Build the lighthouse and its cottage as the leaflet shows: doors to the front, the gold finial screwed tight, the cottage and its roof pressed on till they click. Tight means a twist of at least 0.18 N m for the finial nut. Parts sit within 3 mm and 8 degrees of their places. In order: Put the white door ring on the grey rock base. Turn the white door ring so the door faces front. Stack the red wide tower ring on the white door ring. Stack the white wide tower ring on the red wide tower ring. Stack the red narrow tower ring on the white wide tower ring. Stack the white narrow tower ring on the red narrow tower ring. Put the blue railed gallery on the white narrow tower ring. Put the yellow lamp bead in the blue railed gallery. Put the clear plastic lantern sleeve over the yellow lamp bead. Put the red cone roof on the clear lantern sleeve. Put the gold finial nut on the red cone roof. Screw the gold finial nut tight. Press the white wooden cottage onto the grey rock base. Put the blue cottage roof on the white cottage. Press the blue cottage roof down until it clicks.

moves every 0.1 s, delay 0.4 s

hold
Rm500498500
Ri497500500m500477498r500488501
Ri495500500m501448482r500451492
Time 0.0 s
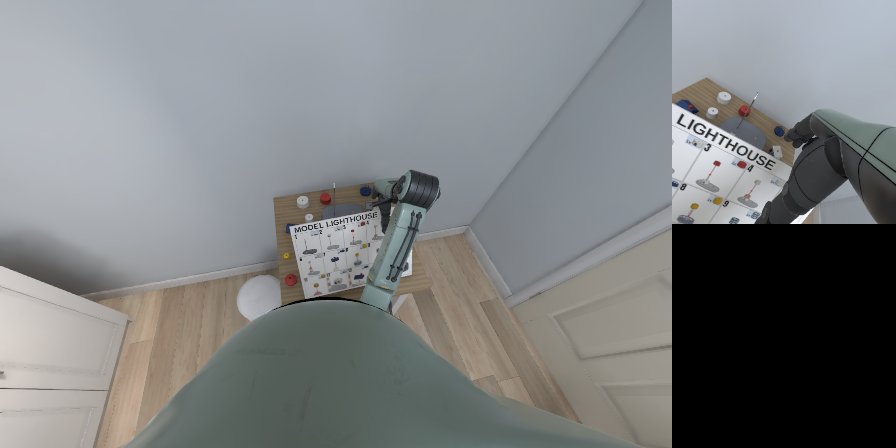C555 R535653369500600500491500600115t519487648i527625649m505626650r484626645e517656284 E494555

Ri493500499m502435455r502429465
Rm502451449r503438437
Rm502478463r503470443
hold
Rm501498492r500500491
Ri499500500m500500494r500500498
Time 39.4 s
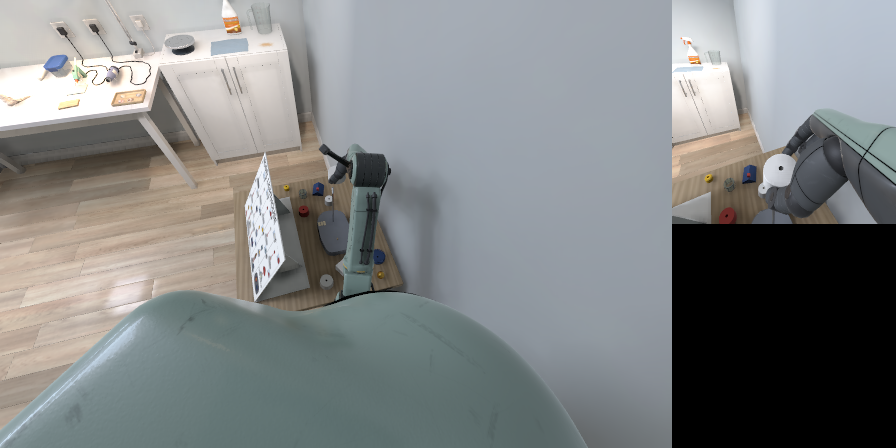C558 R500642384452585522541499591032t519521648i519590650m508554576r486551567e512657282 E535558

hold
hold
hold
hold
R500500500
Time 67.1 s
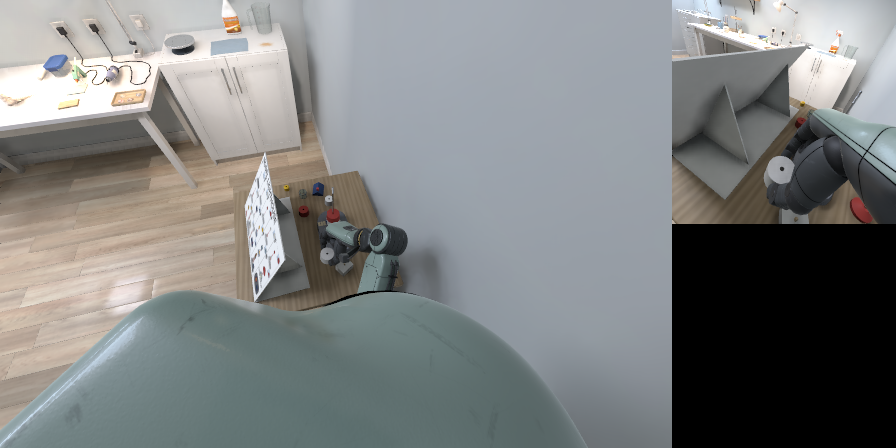C558 R494674338465592486464501593025t520526648i520585650m508553577r487551567e508665247 E535558

R504465534500515500500
R504465535500512500500
R505467537500510500500
R505470538501510500500
R503482537501509499500
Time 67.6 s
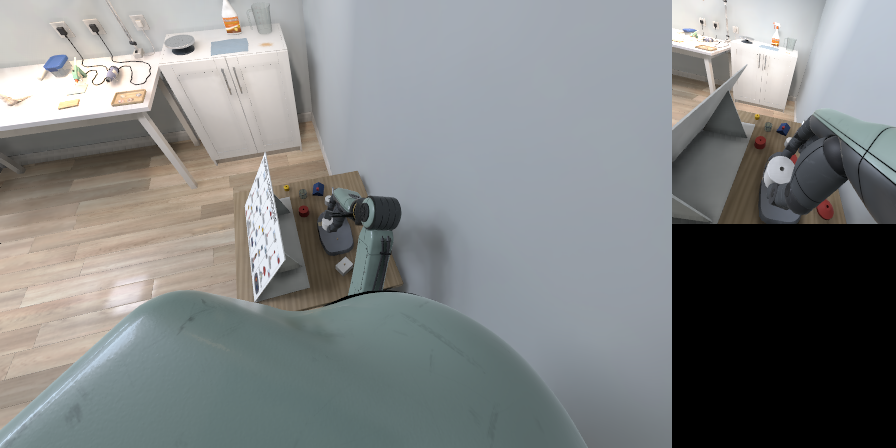C558 R496654357462592500502501600025t520526648i520585650m508553577r487551567e511662266 E535558

R501496534500507499500
R500505526500505499500
R499509517
R499507509
hold
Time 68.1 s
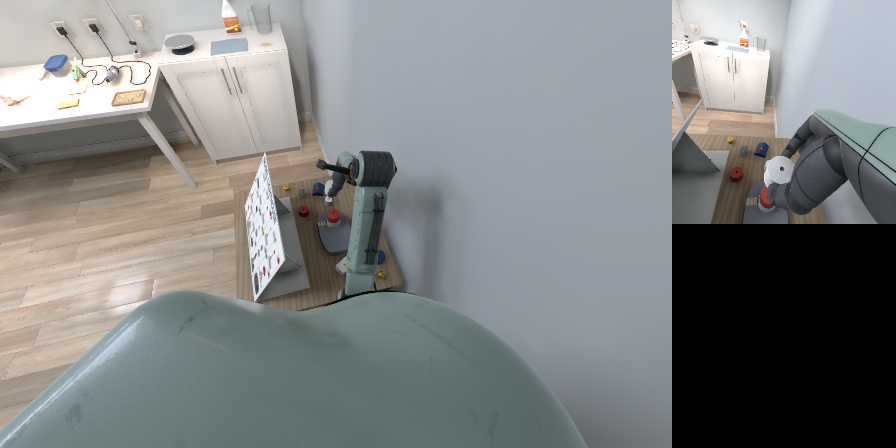C558 R498642377463593506519501598025t520526648i520585650m508553577r487551567e512655287 E535558

R500501500501501500500
hold
hold
R501503499
R501507499
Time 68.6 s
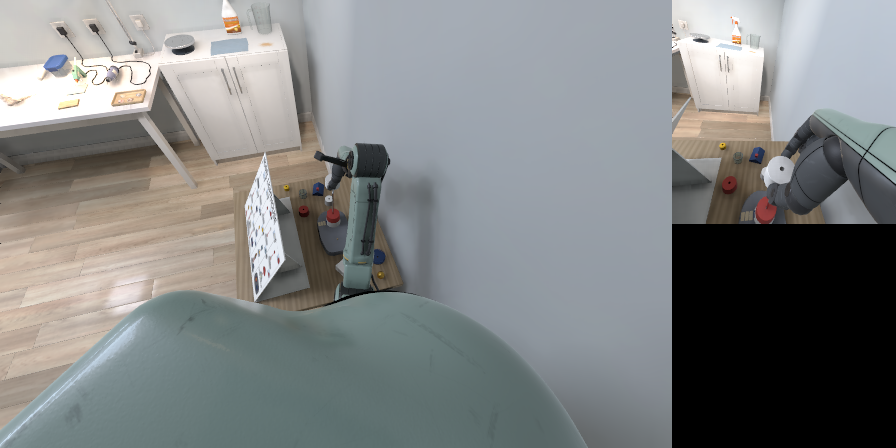C558 R498644382463593508522501598025t520526648i520585650m508553577r487551567e511654288 E535558

R500508500
R500508500
R500507500
R500507500
R500504500
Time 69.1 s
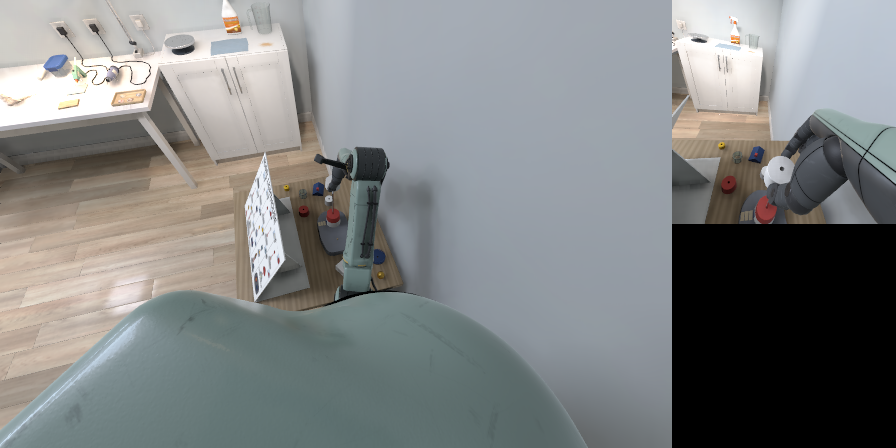C558 R498647382463593508522500598025t520526648i520585650m508553577r487551567e511655286 E535558

hold
hold
R500510500
R500521500
R500532499
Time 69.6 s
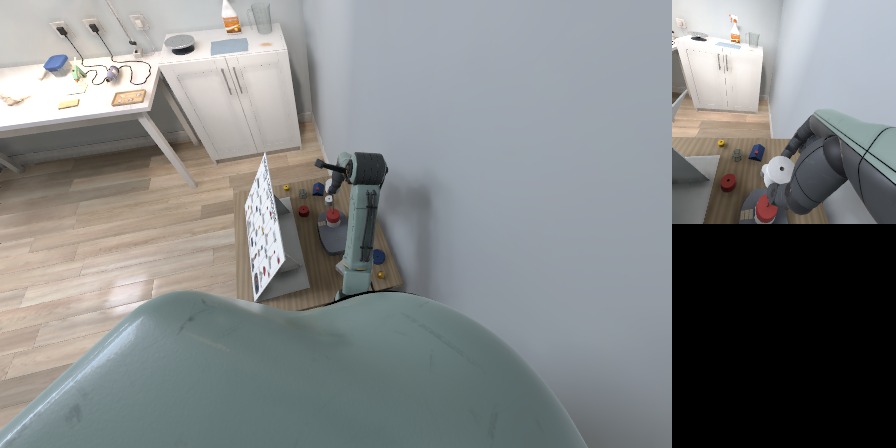C558 R498649382463593508522500598025t520526648i520585650m508553577r487551567e510656284 E535558

R500540500
R501544500
R500544499
R500540499
R500534500
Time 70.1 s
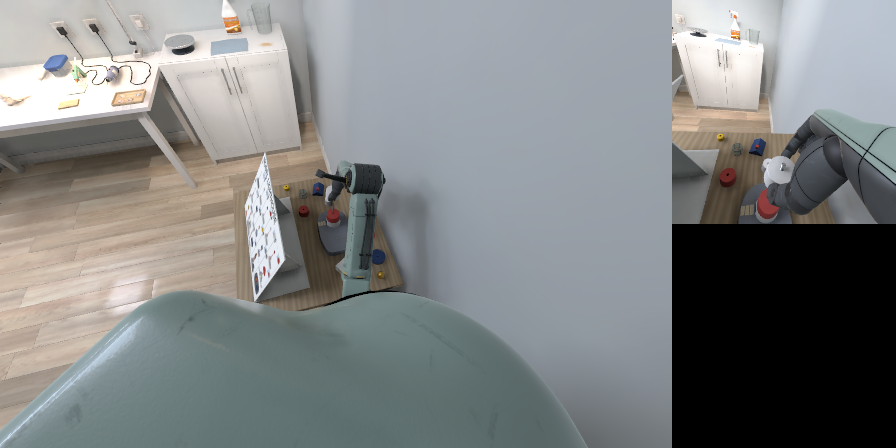C558 R498663382463593507522501598025t520526648i520585650m508553577r487551567e510659277 E535558

R501526500
R501517500
R500508500
R500502500
hold
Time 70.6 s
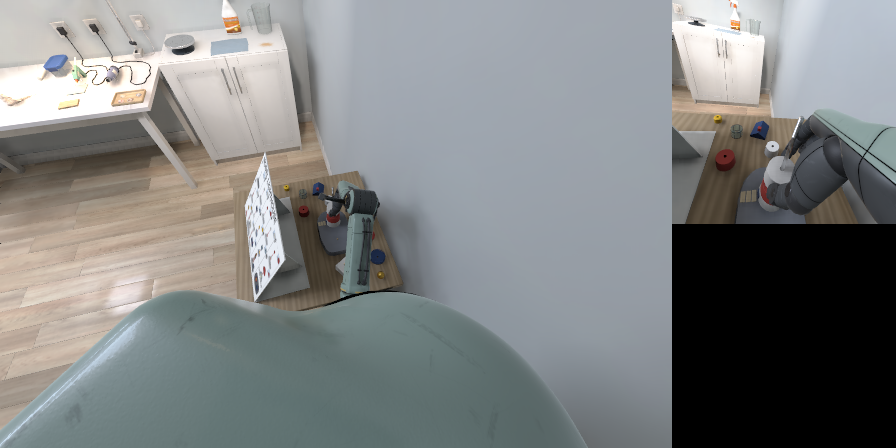C558 R498683382463593507522501598025t520526648i520585650m508553577r487551567e509662267 E535558

hold
Rt500510498i501490498r500501500
Rt500503500i500497500r500501500
Rt500499500i500501500r500499500
Rr500499500
Ri500501500
Rt500499500i500501500
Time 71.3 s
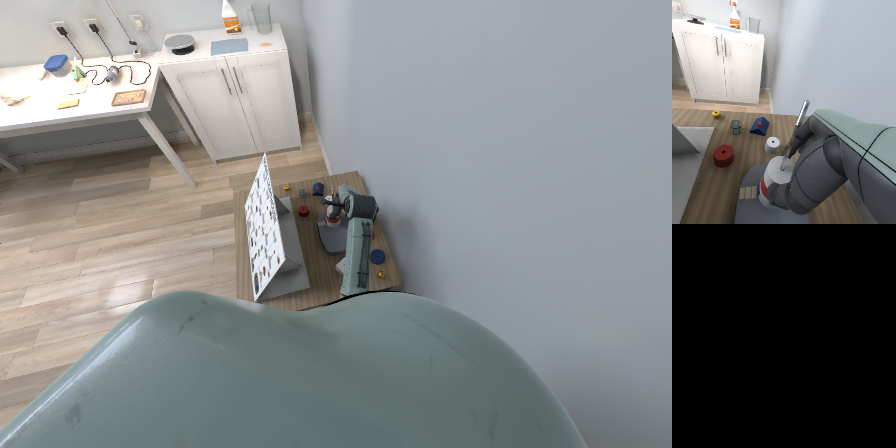C558 R498685382463593508522500598025t519525648i520586650m508553577r487552567e509662266 E535558

Rt500498500i500502500
Ri500502500
Rm500500501r500500501
Ri500501500m500499506r500498506
Rm500500507r500499508
Rm500500507r500500508
Rm500500507r500499506
Rm500499506r500499504
Rr500499503
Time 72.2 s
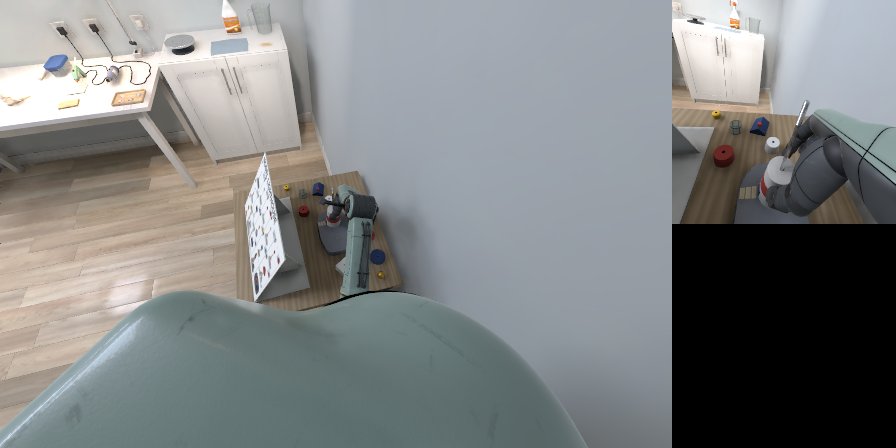C558 R498685382463593508522500598030t519522649i519589650m508553580r487549571e509662266 E535558

R501499499t500498500i500502500
R510494497t500497500i500503500
R520487496i500503500
R526476495500498499500
R528466496500497499500
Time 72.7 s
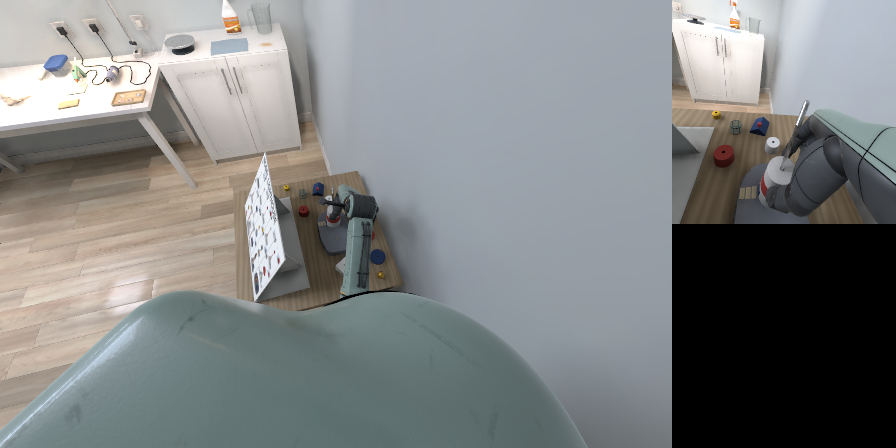C558 R498685382463593508522500598030t519522649i519590650m508552589r487548579e509662266 E535558

R520457499500494498500t500499500i500501500
R509451503499491497500
R498449506499490497500
R489451509499491498500
R476458511499494498500
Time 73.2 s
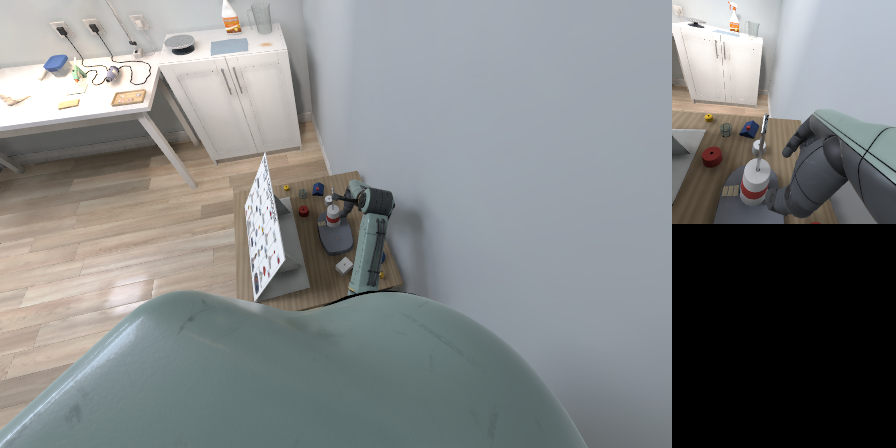C558 R510673380464593507519499598034t519519648i519593650m508552589r487548580e513660272 E535558

R465467513
R457482516499498499500
R454496518500497499500
R457512520500496499500
R461525520500496499500
